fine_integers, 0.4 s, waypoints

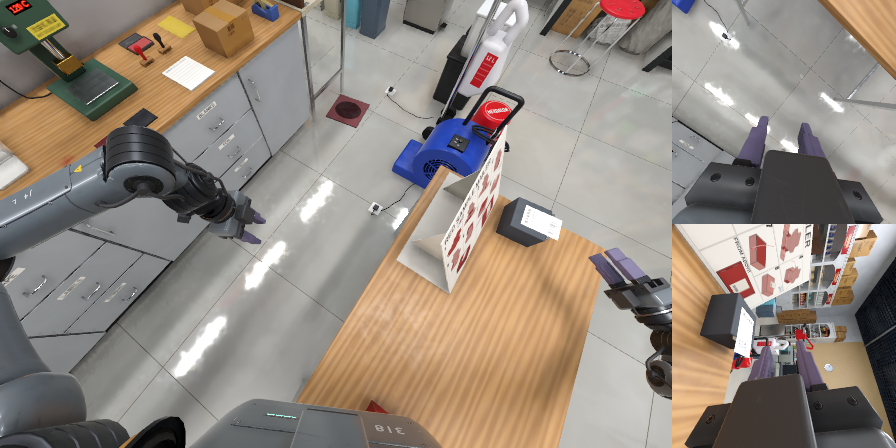R 415 -656 992, 92 39 -10, 6 13 99, 34. L 390 226 1012, 0 -26 -97, -100 0 0, 44. Base. Head 6 69. Camera 216 6 1560, 36 4 -93, 10 -100 0
41499,-65614,99233,9659,16143,13678,3424,39021,22565,101170,20810,-20819,2733,4417,0,0,0,992,12000

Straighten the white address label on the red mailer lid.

41481,-65605,96014,9663,16145,13683,3464,39028,22555,98044,20812,-20816,2740,4416,-3,0,-2,987,11997
